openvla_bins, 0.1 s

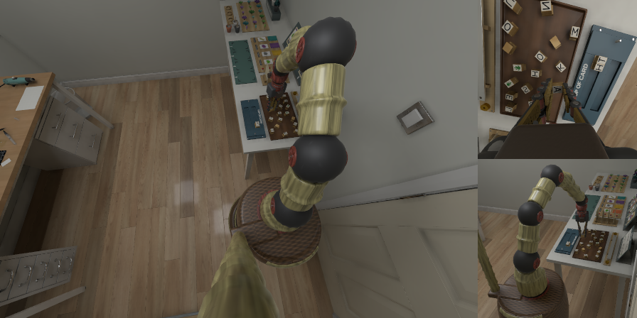R 197 -315 969, 1 36 93, -91 38 -14, 21. Base. Camera 869, 0 -37 -93

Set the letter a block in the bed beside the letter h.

124 130 126 127 119 99 22 128 128 128
